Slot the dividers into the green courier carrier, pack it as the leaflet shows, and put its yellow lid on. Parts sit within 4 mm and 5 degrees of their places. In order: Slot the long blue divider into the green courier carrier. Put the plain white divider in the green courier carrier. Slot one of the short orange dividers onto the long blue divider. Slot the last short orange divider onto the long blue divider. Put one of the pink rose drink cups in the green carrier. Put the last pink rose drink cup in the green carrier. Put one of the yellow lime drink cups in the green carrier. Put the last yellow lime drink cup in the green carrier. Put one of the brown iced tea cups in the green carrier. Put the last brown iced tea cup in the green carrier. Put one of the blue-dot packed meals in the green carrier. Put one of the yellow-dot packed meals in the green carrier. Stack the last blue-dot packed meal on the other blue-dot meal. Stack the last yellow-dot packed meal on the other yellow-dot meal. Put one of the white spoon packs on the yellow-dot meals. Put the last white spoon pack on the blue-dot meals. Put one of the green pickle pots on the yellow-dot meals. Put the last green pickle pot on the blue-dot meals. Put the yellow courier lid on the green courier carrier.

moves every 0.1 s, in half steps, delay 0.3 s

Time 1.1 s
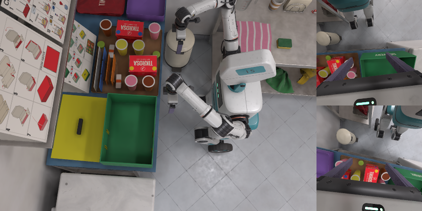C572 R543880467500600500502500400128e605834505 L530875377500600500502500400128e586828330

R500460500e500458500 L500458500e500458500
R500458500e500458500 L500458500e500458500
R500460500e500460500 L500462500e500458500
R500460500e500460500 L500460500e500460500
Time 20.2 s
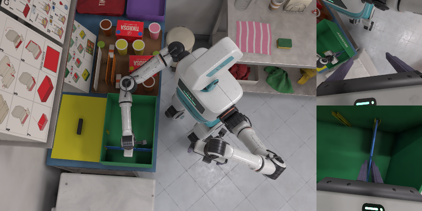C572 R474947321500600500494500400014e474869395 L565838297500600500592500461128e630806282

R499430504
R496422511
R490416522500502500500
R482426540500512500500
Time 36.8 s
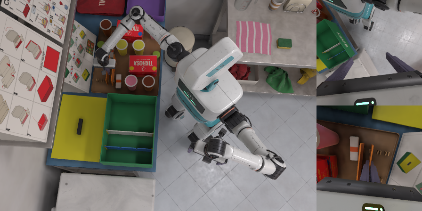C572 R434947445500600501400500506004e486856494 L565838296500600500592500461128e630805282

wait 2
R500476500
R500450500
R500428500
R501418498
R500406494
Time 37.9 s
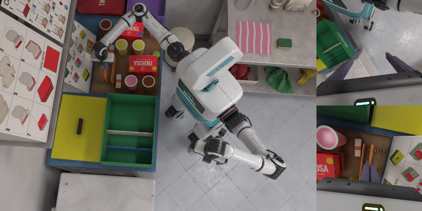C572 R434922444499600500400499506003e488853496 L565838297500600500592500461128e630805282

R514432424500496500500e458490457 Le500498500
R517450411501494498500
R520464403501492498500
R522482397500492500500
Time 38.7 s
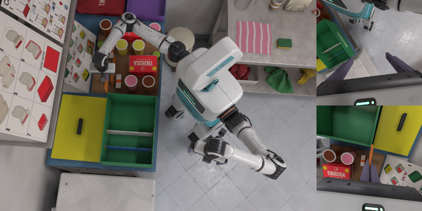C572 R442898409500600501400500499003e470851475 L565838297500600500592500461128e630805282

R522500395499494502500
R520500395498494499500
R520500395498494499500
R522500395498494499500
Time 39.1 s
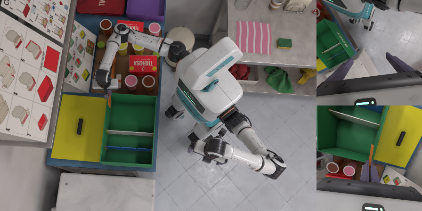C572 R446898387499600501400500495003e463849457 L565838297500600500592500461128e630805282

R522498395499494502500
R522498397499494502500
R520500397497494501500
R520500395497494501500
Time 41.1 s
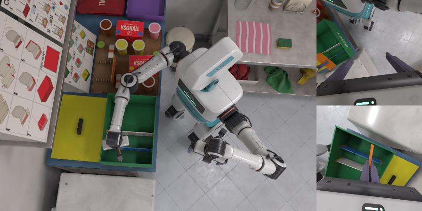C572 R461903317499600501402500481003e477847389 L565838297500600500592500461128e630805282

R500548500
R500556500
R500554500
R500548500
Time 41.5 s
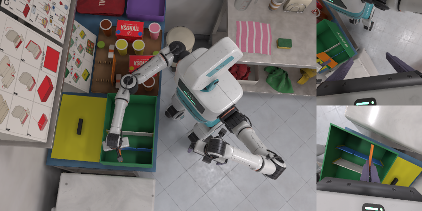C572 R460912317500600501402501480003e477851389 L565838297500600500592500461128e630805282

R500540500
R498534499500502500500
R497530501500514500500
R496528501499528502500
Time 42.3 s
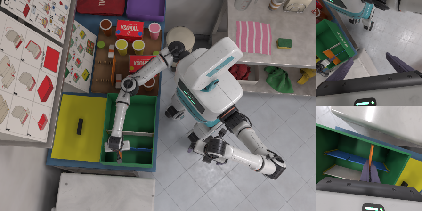C572 R460930317500600501400500494003e477860389 L565838297500600500592500461128e630805282

R500528500
R500530500
R500536500
R500540500
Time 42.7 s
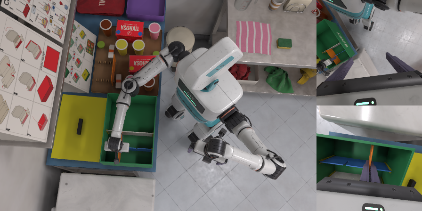C572 R459937317501600500400501506003e477864389 L565838297500600500592500461128e630805282

R500536500
R500526500500500500511
R500516500
R500508500
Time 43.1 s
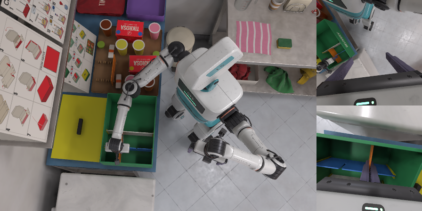C572 R459945317501600500400501506003e479868388 L565838297500600500592500461128e630805282

hold
hold
hold
hold
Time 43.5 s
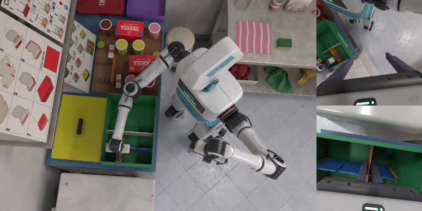C572 R459947317501600500400501506014e479869388 L565838297500600500592500461128e630805282

hold
hold
R500474500
R501448498
R499434497
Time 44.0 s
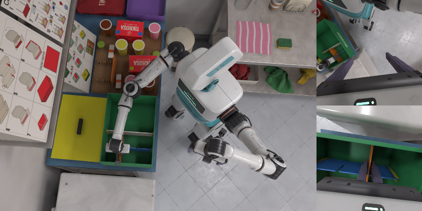C572 R459947317501600500400501506014e479869388 L565838297500600500592500461128e630805282

R499432502
R498426518
R496422541502500501503
R491432567
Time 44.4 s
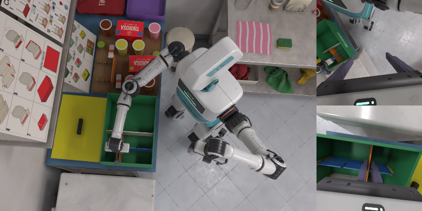C572 R459938316500600500400500506014e478864389 L565838297500600500592500461128e630805282

R488450587501500498505
R487468602
R485478607
R487486608
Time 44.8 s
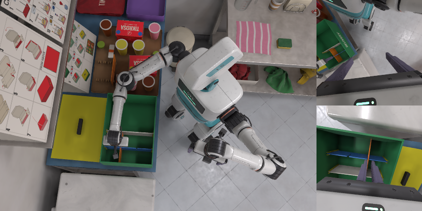C572 R458921327499600500400499506020e467856404 L565838296500600500592500461128e630805282

R487490608501500498503
R486494610
R485496609
R485496607503500499500
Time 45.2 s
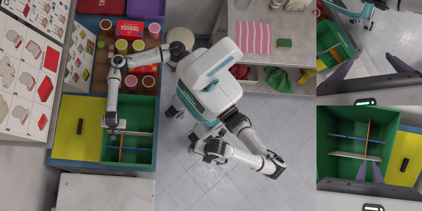C572 R455916350500600500400500506023e461856428 L565838297500600500592500461128e630805282

R487496608
R487496608
R487494608502500501503
R485494607
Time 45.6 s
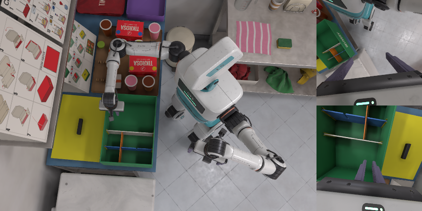C572 R452914373500600500400500506022e461856451 L565838297500600500592500461128e630805282

R485494607501500498500
R485494607
R485494607
R487498608
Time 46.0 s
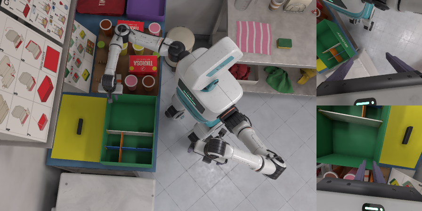C572 R449913394499600500400499506025e466855467 L565838297500600500592500461128e630805282

R488502606
R486506605
R485514601
R488526587
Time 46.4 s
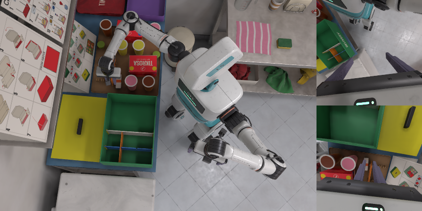C572 R446912421500600500400500506025e481854489 L565838297500600500592500461128e630805282

R491536567
R495536538
R498530516
R498518506
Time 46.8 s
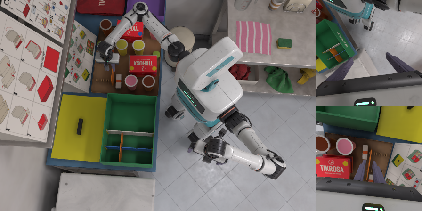C572 R443916441500600500400500506025e492852499 L565838297500600500592500461128e630805282

R500508500
hold
hold
R500500500
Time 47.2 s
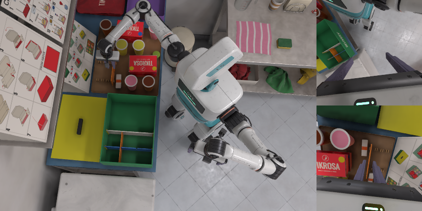C572 R443922445500600500400500506025e493852500 L565838296500600500592500461128e630805282

hold
R500504500
R500526500
R498550499499500502500
R498562499
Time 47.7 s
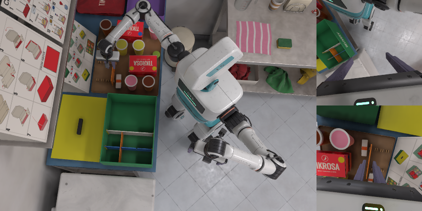C572 R443922445500600500400500506025e493852500 L565838297500600500592500461128e630805282

R499566502
R500564500
R500562500
R500550500
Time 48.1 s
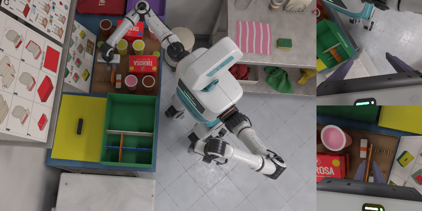C572 R443935445500600500400500506025e492853499 L565838297500600500592500461128e630805282

R500536500500500500475
R500520500
R500508500
hold
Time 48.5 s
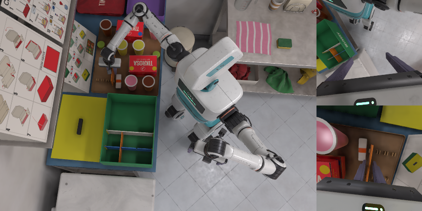C572 R442945445500600500400500506025e490854498 L565838297500600500592500461128e630805282

hold
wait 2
R500476500
R500448500
R500426500
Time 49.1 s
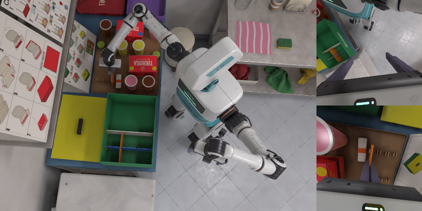C572 R443947445500600500400500506003e490854497 L565838297500600500592500461128e630805282

R501416498
R503404492
R505398487
R508400471
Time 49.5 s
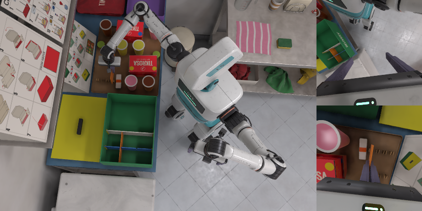C572 R443935445499600500400499506003e493852500 L565838297500600500592500461128e630805282

R514406454
R520418437501504498500
R524432421500506500500
R526452409500506500500e444496444 Le498500499
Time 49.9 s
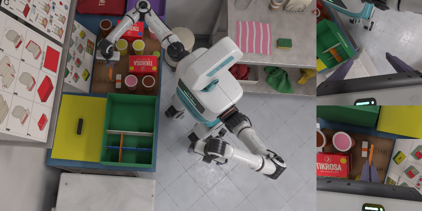C572 R444913440499600500400499506003e490852498 L565838297500600500592500461128e630805282

R528468402501508498500
R530482398501508498500
R533494395500506500500
R533498395498506499500
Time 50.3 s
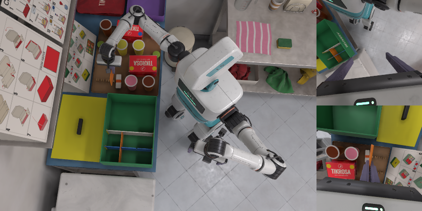C572 R449900422499600500401499511003e478852486 L565838297500600500592500460128e630805282

R532500397498506499500
R530500396498506499500e463488413
R530500396498506499500e469486408
R533498395498506499500
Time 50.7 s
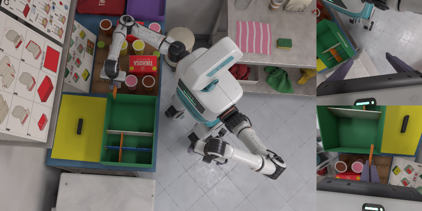C572 R455898402499600501401499515003e469851473 L565838297500600500592500461128e630805282

R533500395497506501500
R530500396499504502500
R530500396500504500500e498476399
R530498396498506499500e505472402
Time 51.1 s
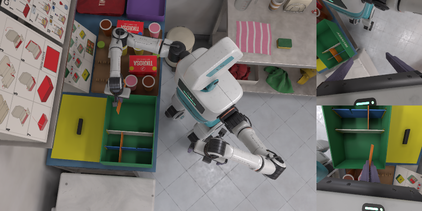C572 R462898380500600501402500520003e462849452 L565838297500600500592500461128e630805282

R530498396497506501500e512480407
R532500397497506501500
R531500394
R531502394497504501500
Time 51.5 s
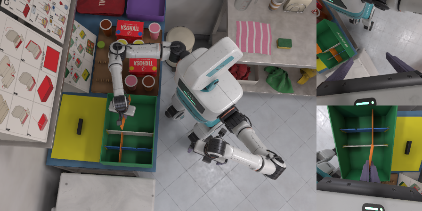C572 R469898357500600501403500524003e461845429 L565837296500600500592500460128e630805282

R530506398497504501500
R526510408497504501500
R524514421498506499500
R515518446
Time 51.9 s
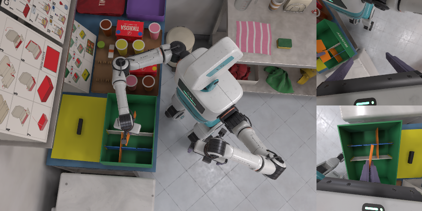C572 R477898331500600501404500528003e469843401 L565838297500600500592500461128e630805282

R506520470497504501500
R500514487
R499506496
R500502500
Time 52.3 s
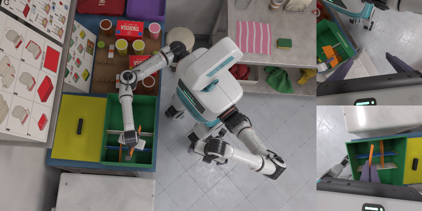C572 R481901317500600501405500531003e476844391 L565838296500600500592500461128e630805282

hold
hold
R497516501
R497530501501498498500
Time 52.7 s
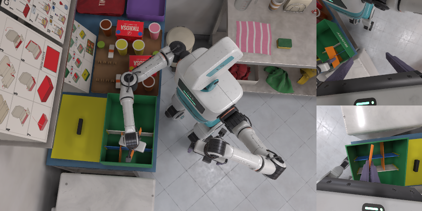C572 R482903315500600500405500532003e477845390 L565838297500600500592500461128e630805282

R500538500
R501540498
R500550500
R500556500
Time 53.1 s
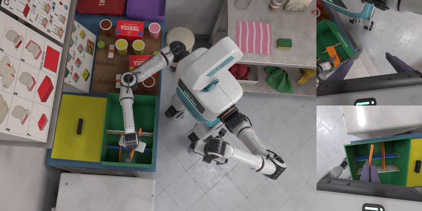C572 R481907315501600500405500532003e476847390 L565838297500600500592500461128e630805282

R500554500
R500548500
R500542500
R500534500499498502500
